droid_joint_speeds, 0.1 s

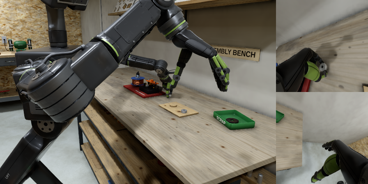R joints 100 52 -64 103 -105 98 -134, 501 -247 293, 0 0 -100, 100 0 0, 96, tips 15 -12 123, 21 106 124, 4 106 125, -13 107 122, -28 104 102. L joints 58 82 -68 95 47 -78 88, 437 581 16, 0 0 -100, -36 -93 0, 12, tips 15 -28 124, 15 -65 125, 7 -45 62, -10 -43 56, -22 -42 51. Torso joints 388. Base. Camera 428 -825 435, -13 95 -27, 99 13 -1

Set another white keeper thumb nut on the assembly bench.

[0.00, 0.00, 0.00, 0.00, 0.00, 0.00, 0.00, 0.00, 0.000, 0.000, 0.000, 0.000, 0.000, 0.000, 0.000, 0.000, 0.000, 0.000, 0.000, 0.000, 0.000, 0.000, 0.000, 0.02, 0.00, 0.02, 0.01, 0.01, -0.03, -0.02, 0.86, 0.000, 0.037, 0.005, 0.000, -0.037, 0.005, 0.000, 0.000, 0.000, 0.000, 0.000, 0.000, 0.000, 0.000, 0.000, 0.000, 0.000, 0.000, 0.00]
